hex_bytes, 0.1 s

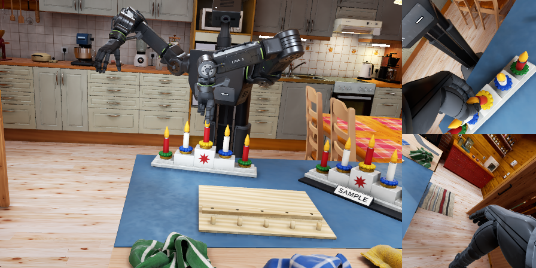R -336 144 1372, 0 100 0, -42 0 -91, 81, tips 13 -10 103, 18 89 104, 3 90 105, -11 90 102, -24 88 86. L 43 297 1260, -8 93 -37, -20 -38 -91, 11, tips 18 -26 104, 19 -52 105, 4 -49 103, -9 -36 47, -18 -35 43. Base. Camera 480, 2 26 96, 100 -7 0

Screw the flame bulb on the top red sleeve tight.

800800800800800800000800800800800800800800800800800800800800800800800800800800800800FFF7ED8077F3800800800800800800800800800800800800800800800
